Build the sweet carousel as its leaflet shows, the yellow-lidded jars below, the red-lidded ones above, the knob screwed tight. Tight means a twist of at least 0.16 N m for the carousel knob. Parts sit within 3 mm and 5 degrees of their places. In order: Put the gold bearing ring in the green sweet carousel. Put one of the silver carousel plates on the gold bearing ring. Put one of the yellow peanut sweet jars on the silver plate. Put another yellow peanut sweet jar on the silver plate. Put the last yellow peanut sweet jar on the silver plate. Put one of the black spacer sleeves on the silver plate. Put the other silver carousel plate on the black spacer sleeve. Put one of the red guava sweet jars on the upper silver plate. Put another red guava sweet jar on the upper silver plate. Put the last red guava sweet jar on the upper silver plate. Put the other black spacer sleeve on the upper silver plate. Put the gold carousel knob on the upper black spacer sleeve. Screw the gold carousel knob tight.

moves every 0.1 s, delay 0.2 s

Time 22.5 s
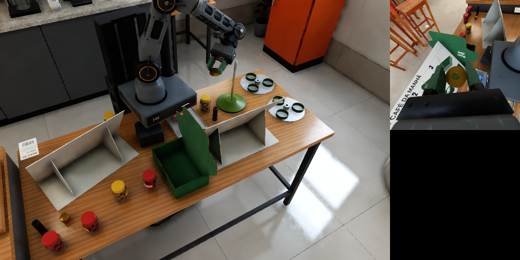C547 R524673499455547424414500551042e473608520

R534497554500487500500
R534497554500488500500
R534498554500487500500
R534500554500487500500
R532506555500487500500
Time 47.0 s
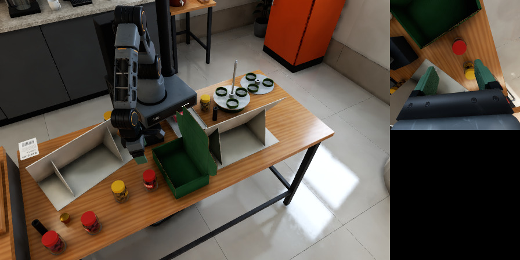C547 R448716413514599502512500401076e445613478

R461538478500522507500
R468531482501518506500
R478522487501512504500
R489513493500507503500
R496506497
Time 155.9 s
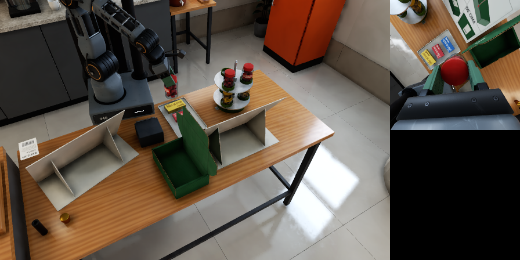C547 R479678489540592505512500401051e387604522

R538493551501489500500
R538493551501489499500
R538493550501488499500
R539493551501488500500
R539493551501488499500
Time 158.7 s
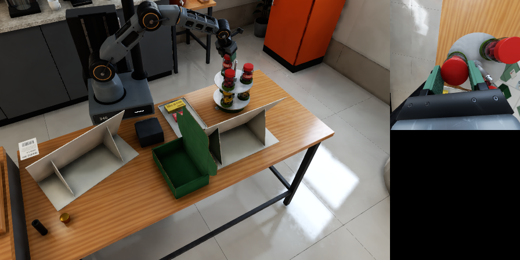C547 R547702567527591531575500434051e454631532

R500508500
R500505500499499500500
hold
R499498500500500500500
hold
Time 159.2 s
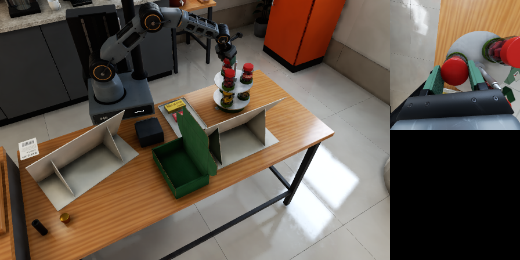C547 R547707567527591530575500434051e456633532

R500499499
hold
hold
hold
hold
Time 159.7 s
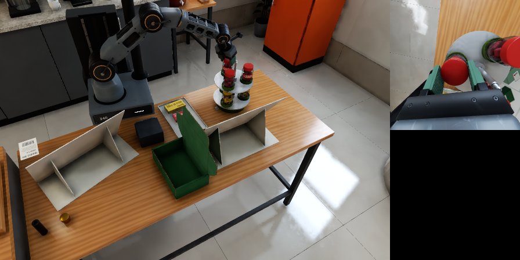C547 R547707567527592530575500434051e456633532

R500500500500500500511
hold
hold
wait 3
R500494500
R500484500
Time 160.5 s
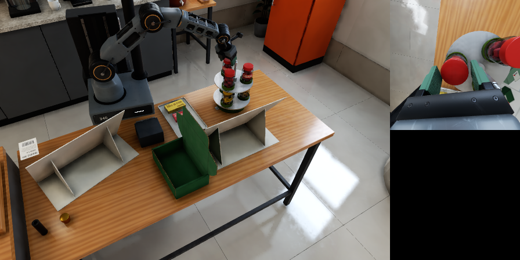C547 R547707567527592530575500434062e456633532

R497471501500500500486
R492460502
R484458497
R473465485499499502500
R464477472498499503500
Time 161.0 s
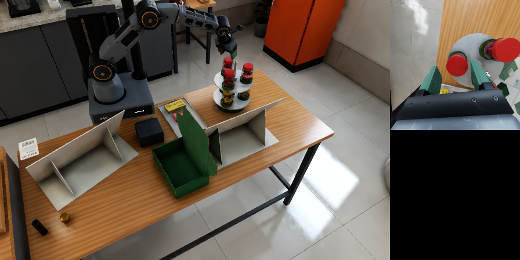C547 R545695567527592530575500434062e452629531

R459488462497499503500
R457497457497499503500
R457503455497499503500
R458506454497499503500
R458507454496499504500
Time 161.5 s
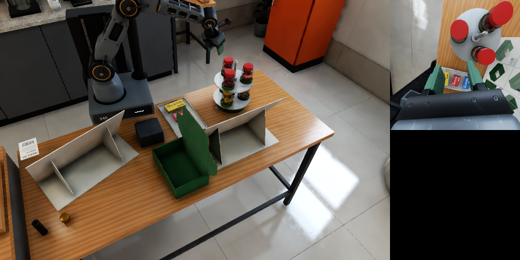C547 R529683554523593527576500435048e434614524

R458508454496499504500
R458508454497499503500
R458507454497499503500
R457507454497498503500
R458508454496498503500
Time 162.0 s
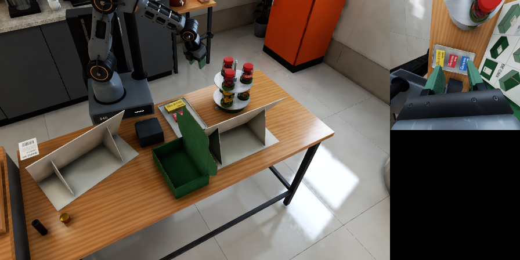C547 R503687526518596522577500437048e416606517

R458507454496499503500
R458507454497499504500
R458507454497499504500
R459507454496499503500
R458507454496499503500
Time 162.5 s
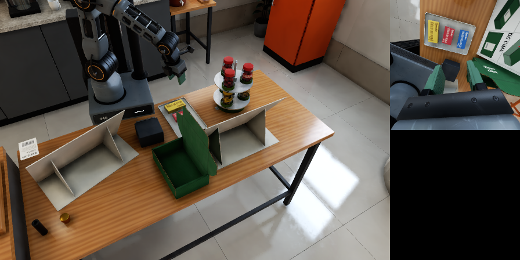C547 R480690500513598517579500439048e402604515

R458508454497499503500
R459508454496499503500
R459507454496499503500
R458507454497499503500
R458507454497499503500
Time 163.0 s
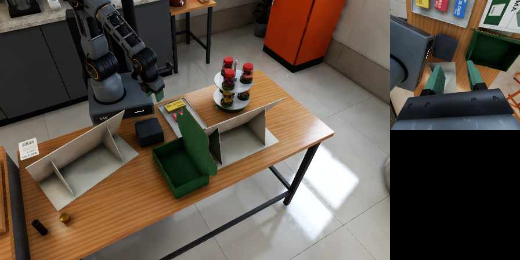C547 R460694477509599512580500440048e397603517

R458507454496499503500
R458507454496499503500
R459507453496499503500
R458507453496499503500
R458507454496499503500
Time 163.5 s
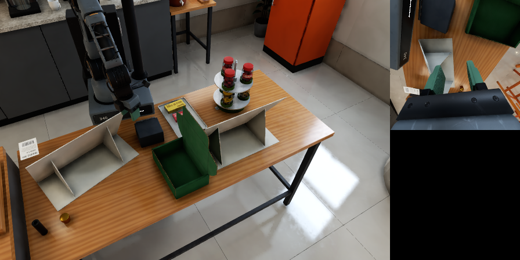C547 R435697449505600506581500442048e399604511

R458507454496498503500
R458507453496498503500
R458507453497499503500
R458507453497499503500
R458507453496499503500
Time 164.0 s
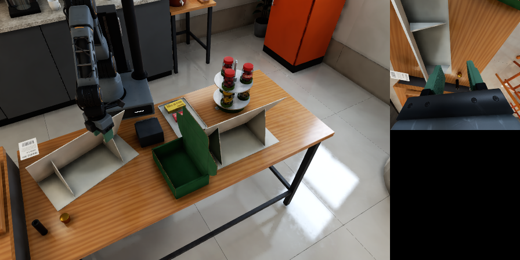C547 R412701424500600499583500444048e400607495

R458507453496499503500
R458507453496499503500
R458508453496499502500
R458508453496499502500
R458509453496499503500
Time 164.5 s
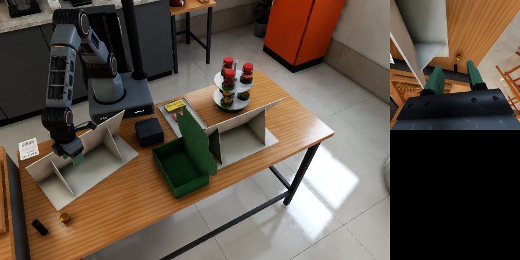C547 R392704401496600494583500445048e395615476

R459513455496499503500
R461520457496499502500
R465530461496499502500
R469540466497499502500
R476548473497499502500
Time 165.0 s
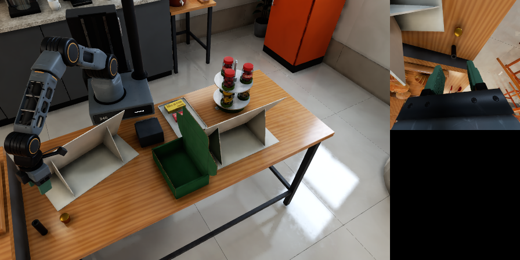C547 R367711373492599487585500447048e385632458

R483554482497499502500
R490549490
R496536495
R499522498499500501500
R500509500
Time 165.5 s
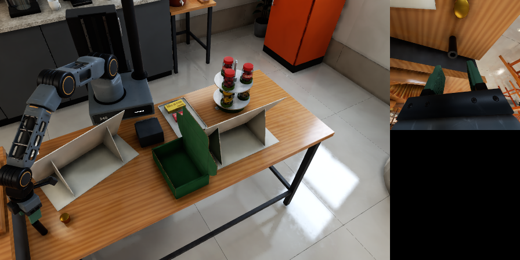C547 R356733361490598484585500448048e379655446

hold
hold
hold
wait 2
R498507501
R497515502
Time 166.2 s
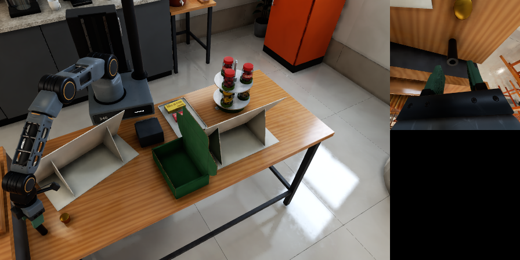C547 R356741360489598483585501448048e379658445

R498520502
R499519501
R499516501
R499512500
R500506500
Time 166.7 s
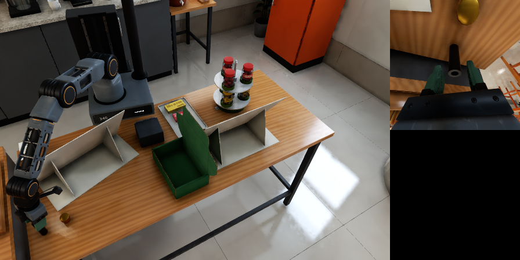C547 R355750361489598483585501448048e378662443

hold
hold
R500500500500500499460
R500500500500500499460
R500500500500500500460
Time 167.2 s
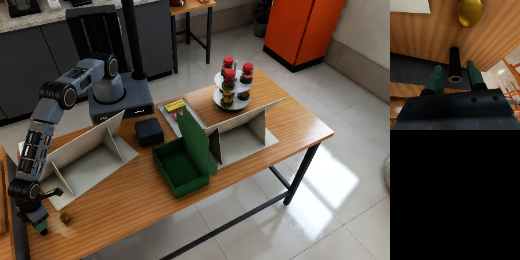C547 R355752361489598483585500448048e378664443

hold
R500500500499500500460
R500500500499500500467
hold
hold
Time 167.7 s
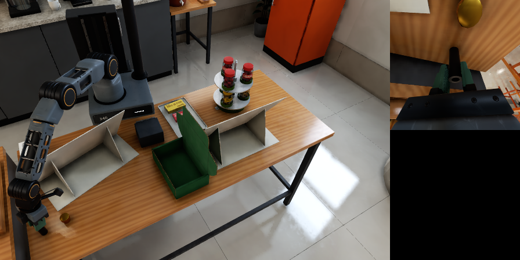C547 R355752361489598482585500448025e378664443

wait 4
R500489500
R501477501
R507470504501498500500
R515467508501496500500
R527466513500492500500
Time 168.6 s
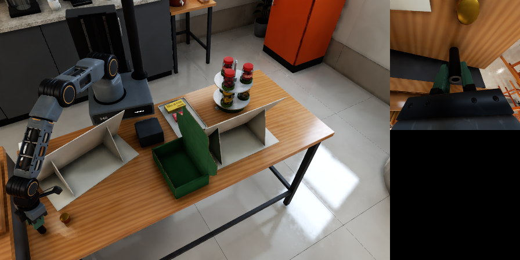C547 R355747361489598482585500448025e378660444

R538467519500489500500
R545469523500488500500
R548471524501487500500
R548473525501486500500
R548474525501486500500
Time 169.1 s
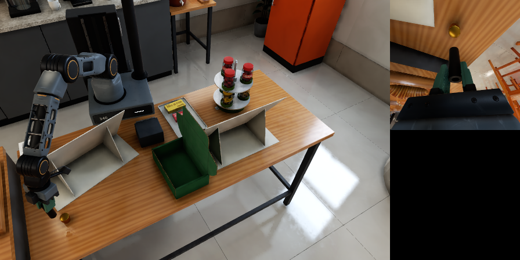C547 R372729369492598480593500462025e386638453

R549474525501486499500
R549474524500486499500
R549475525500486500500
R549475525501486500500
R549474525501486500500
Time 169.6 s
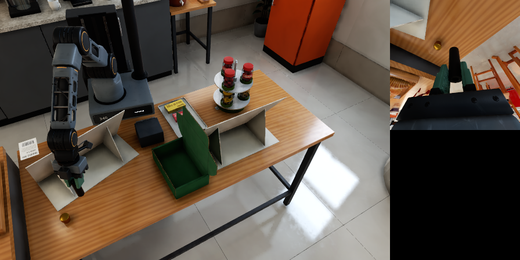C547 R398714383497598479599500488025e397622467

R549474524500486500500
R549474524500486499500
R550475525501486499500
R549474525501486500500
R549474524500486500500
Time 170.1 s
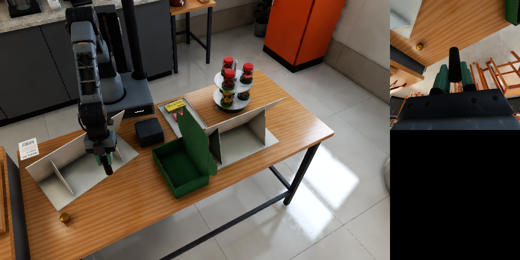C547 R425700397503598479599500514025e405613482

R550474524500485500500
R550474525501486500500
R549474525501486499500
R549474524500486499500
R550474524500486500500
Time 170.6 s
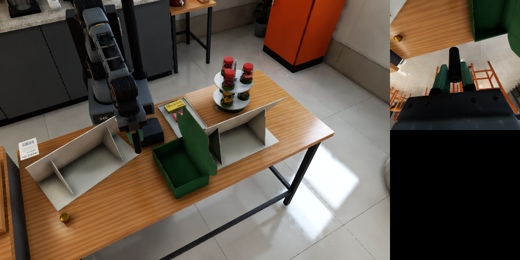C547 R452685412508598481592501540025e410609492

R550474524501486500500
R549474524501486499500
R549474525500486499500
R547476524500486500500
R544478521500488500500
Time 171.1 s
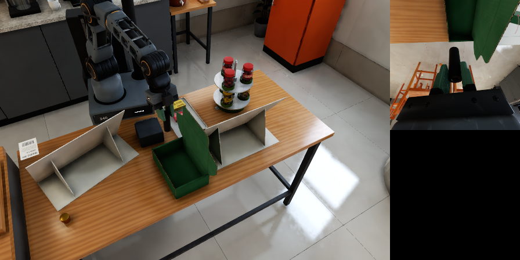C547 R477673424512598484579500561025e416609496

R533483516500491499500
R521488511500494499500
R510494505
R503498501500499500500
hold
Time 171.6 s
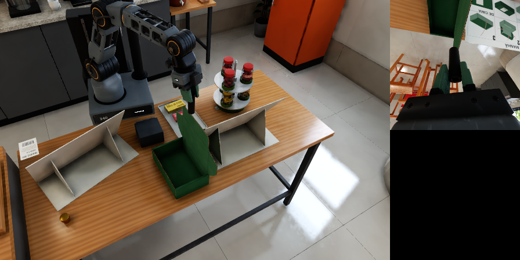C547 R499660437516598487564500577025e424612495

hold
B500500501
B496500510
B490500525
R500499503 B483499543
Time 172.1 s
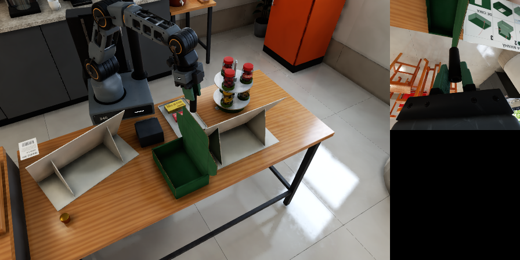C547 R500660437516598487563500578025e425612495

R501499503 B478499556
B475499563
B474498564
B475498562
B478499552
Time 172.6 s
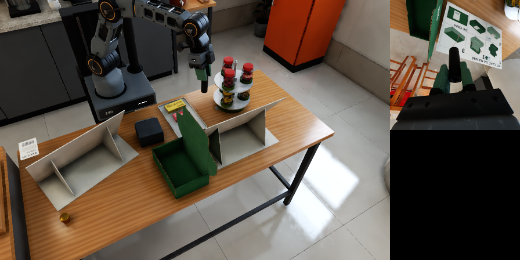C547 R511660466518598490549500587025e427612510

B484499538
B490500523
R500501498 B499500510
B514500510
B529500521
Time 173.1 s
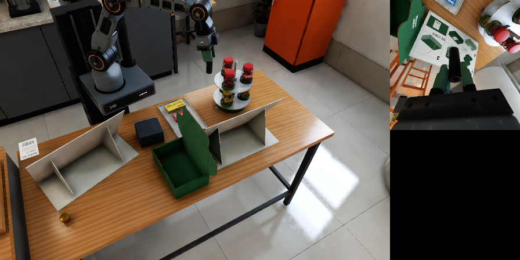C547 R517660498520598493533500594025e426612527

B536501529
B532501527
B519500516
R498498500
hold
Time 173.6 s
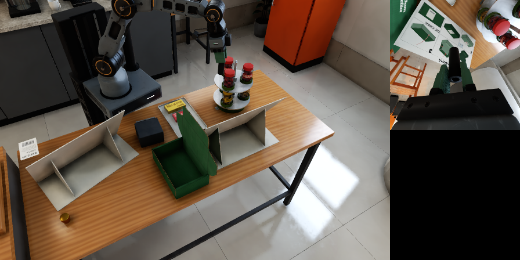C547 R531660497520598495525500597025e436612519

hold
R501501500
hold
hold
hold
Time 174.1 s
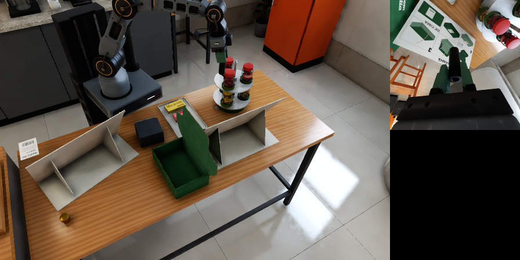C547 R531660496520598495525500597025e437612518

R501500501
R505502510500499500500
R510506521500497500500
R518510534500496500500
R524513545500495500500
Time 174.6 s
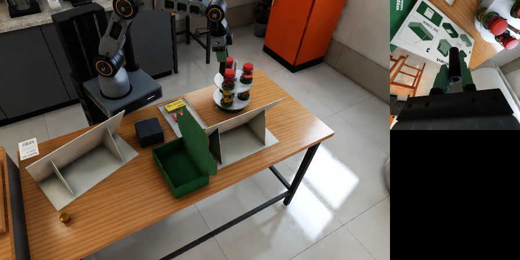C547 R531660498520598495524500597025e438612519

R527515551500494500500
R528515553500494500500
R528515553501494499500
R528515553501493499500
R527514551500494500500
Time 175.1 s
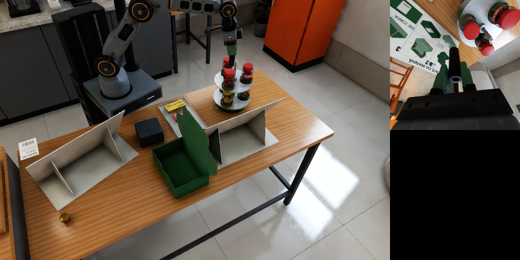C547 R546669526520598496514501599025e449619526

R525513548500495500500
R520511537500495499500
R513507524
R506502511501499499500
R501500503501499500500
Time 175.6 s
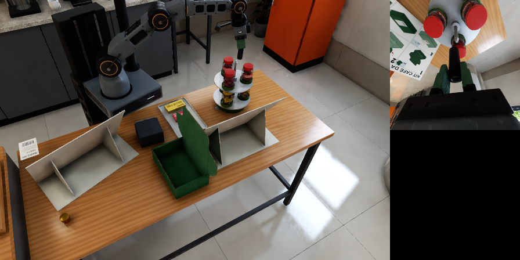C547 R558676551521598498503501600025e464634536

hold
R500500499
hold
hold
hold
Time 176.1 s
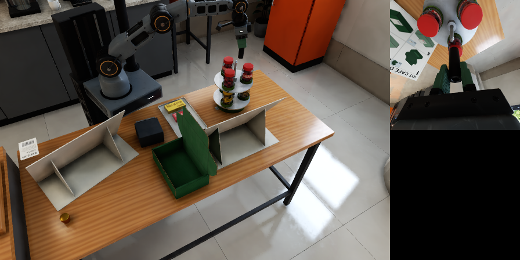C547 R559676553521598500503500600025e466637538

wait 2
R494501499
R489503499
R488504499
R491506499
R495508500
R498508500
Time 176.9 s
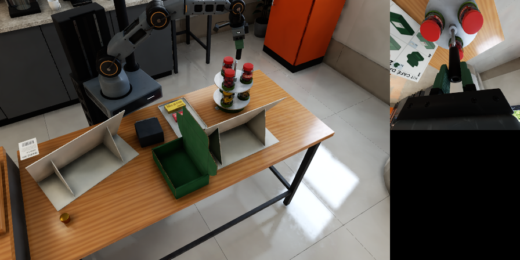C547 R555677552521598499503500600025e462631537

R499509500
R500510499
R500510499
R500508500
R500505500
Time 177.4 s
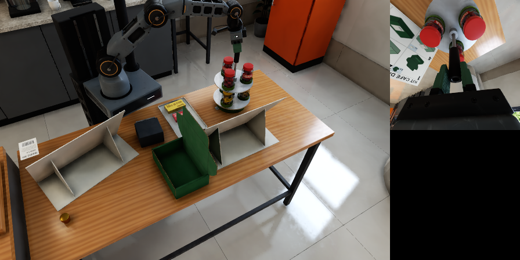C547 R554682552521598499503500600025e460630537

hold
hold
hold
hold
R500506499
R500514499
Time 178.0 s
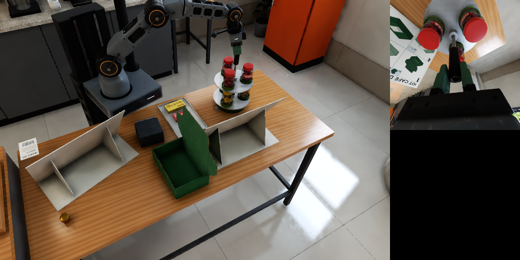C547 R554685552521598500503500600025e461630537

R500525499
R500532499
R500532499
R500527499
R500520499
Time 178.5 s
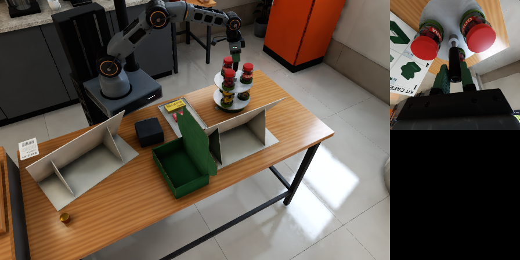C547 R554697552521598500503500600025e462632537

R500513499
R500506500
hold
hold
R500501499500500500511
hold
